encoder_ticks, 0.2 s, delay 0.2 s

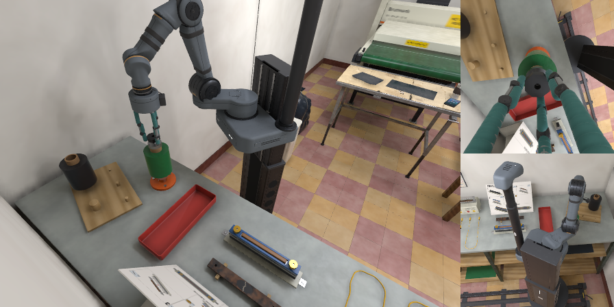R joints 25 -37 5 130 -14 53 -141, 448 -16 266, 1 0 -100, -65 -76 0, 48. Torso joints 879. Base. Camera 496 793 847, -33 -68 -66, -91 42 3
2332,1629,2100,3526,1886,2647,441,48,879,0,0,2048

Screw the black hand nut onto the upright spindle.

2333,1628,2100,3531,1888,2641,443,39,879,0,0,2048
